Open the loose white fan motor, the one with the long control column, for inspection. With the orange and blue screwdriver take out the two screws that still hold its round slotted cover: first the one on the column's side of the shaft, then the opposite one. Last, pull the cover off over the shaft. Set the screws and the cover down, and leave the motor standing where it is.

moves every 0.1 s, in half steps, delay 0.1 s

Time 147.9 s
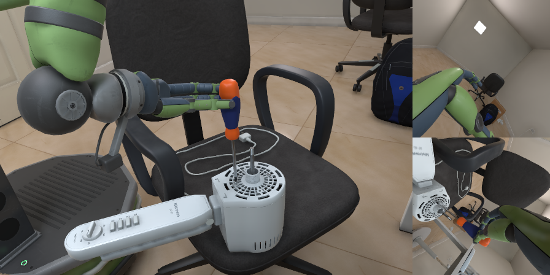C531 R506553369596517523474526593021t524549644i521587645m504583647e474454379 L427491570596527490487512402118t515527641i523390644m506390644e346395570

hold
hold
hold
hold
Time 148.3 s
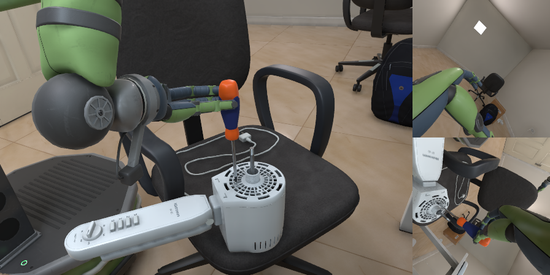C531 R507553368592517536460526588021t524549644i521587645m504583647e473456378 L427491570596527490487512402118t515527641i523390644m506390644e346395569

R498510504495502502500
R497506505495506502500
R498500508495512502500
R497496510496514500500
R496490507
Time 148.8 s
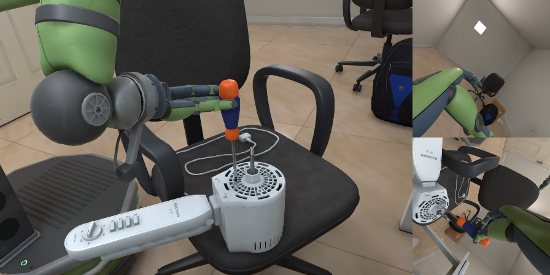C531 R507553368592518533463526589021t525549644i521587645m505583647e474455378 L427491570596527490487512402118t515527641i523390644m506390644e346395569

R496484507496510500500
R491482509496530498500
R486484515498556499500
R480490523501586498500
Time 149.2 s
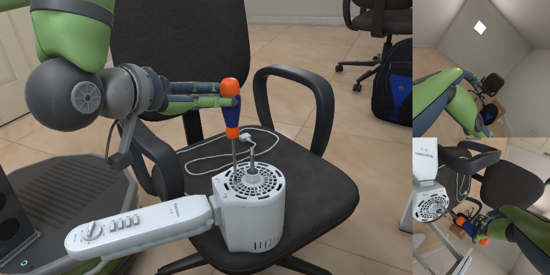C531 R507552369594519527468527591021t527549644i523588645m506583647e474450379 L428491569596527490487512402118t515527641i523390644m506390644e346395569

R479494530500602500500
R482498533500610500500
R484500537499610502500
R489500537500608500500
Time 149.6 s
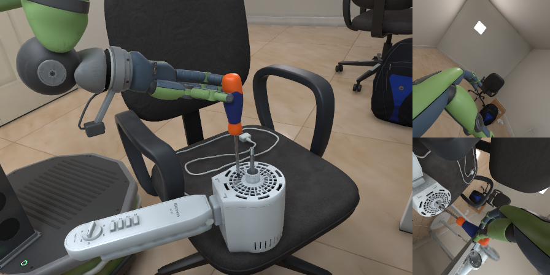C531 R505550370595518476519527594021t527549644i523588645m506583647e474442380 L427491570596527490487512402118t515527641i523390644m506390644e346395569

R492500534501604503500
R496498531502600501500
R501498530502598501500e525512526
R506498529500598500500e525520526
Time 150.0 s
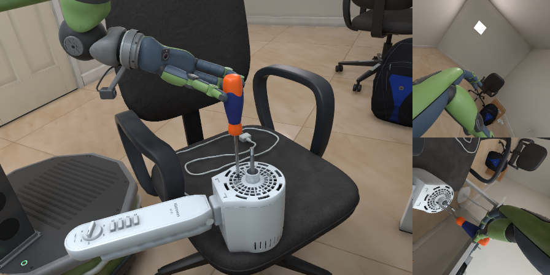C531 R503550373571518432563527573021t527549644i523588645m506583647e476441383 L428491570596527490487512402118t515527641i523390644m506390644e346395569

R511500528500596500500e525524526
R514504527500596500500e525532526
R515506523500586500500e523532522
R510508516500560500500e515528514
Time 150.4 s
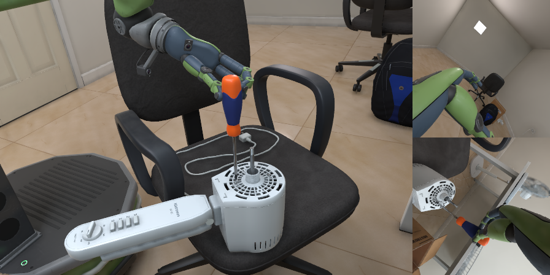C531 R502551376521518404593528525021t527549644i523588645m506583647e480444387 L428491570596527490487512402118t515527641i523390644m506390644e346395570

R505508509
R500508504
R499506502501504498500
R497504501
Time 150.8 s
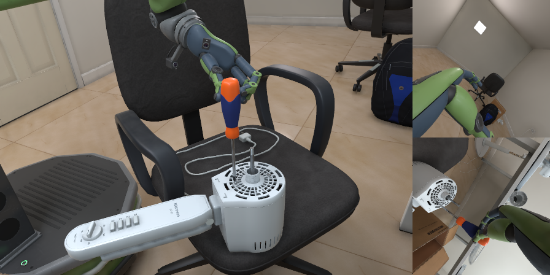C531 R502552378495518402596528501021t527549644i523588645m506583647e482448389 L428491570596527490487512402118t515527641i523390644m506390644e346395570

hold
hold
hold
R499498497
R499494497
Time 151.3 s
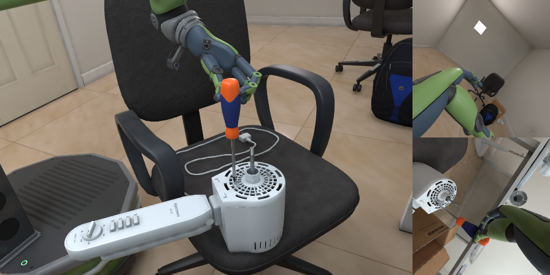C531 R502552378495518402596527500021t526549644i523587645m506583647e482448389 L427491570596527490487512402118t515527641i523390644m506390644e346395570

R497492496
R498494495501500498500
R498498495
R499504497
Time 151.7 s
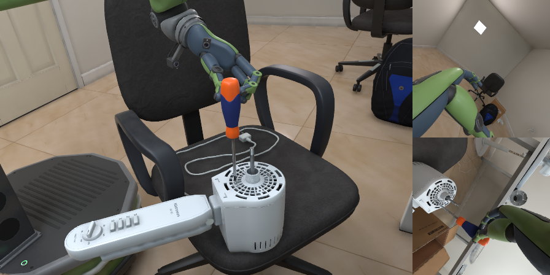C531 R502552378495519402596527500021t527549644i523588645m506583647e482448389 L428491570596527490487512402118t515527641i523390644m506390644e346395570

R497506501
R496506503500498500500
R495506502502496501500
R493508501502492501500
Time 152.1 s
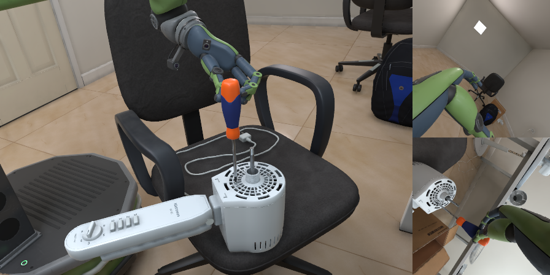C531 R502552378495518402596526500021t526549644i523587645m506583647e482448389 L427491570596527490487512402118t515527641i523390644m506390644e346395570

R491510500502486501500
R487512498502480501500e495508493
R486514497501472503500e495508493
R481516493501462503500e492506489
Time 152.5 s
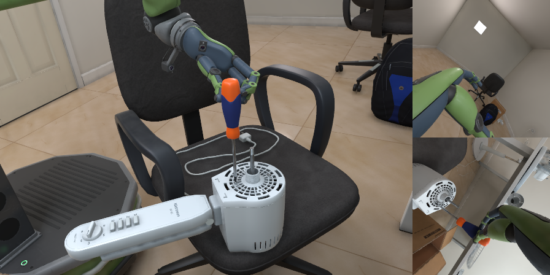C531 R502553378503518402596526508021t525549645i522587645m505583647e482448389 L427492570596527490487512402118t515527641i523390644m506390644e346395570

R479516488500448504500e492500489
R477514482500434504500e485496481
R477514478502424505500
R477512473502420505500
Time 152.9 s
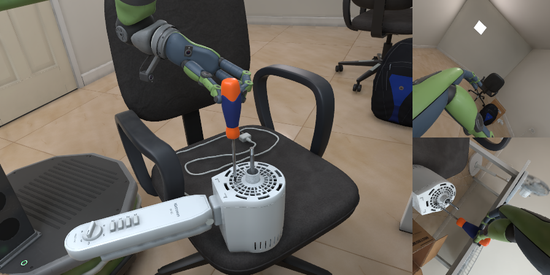C531 R501553376530517406591525534021t524549645i522587645m505583647e481448387 L427491570596527490487512402118t515527641i523390644m506390644e346395570

R480512472501418507500
R484512470501416507500e481492480
R488512470498416508500
R489512468498416508500
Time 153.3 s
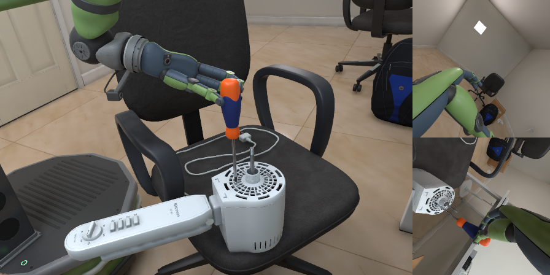C531 R502553373567517428568524569021t524549644i522587645m505583647e478446384 L427491570596527490487512402118t515527641i523390644m506390644e346395569

R493512470496416507500
R495514469497416505500
R502514470497416505500
R504514469496416507500
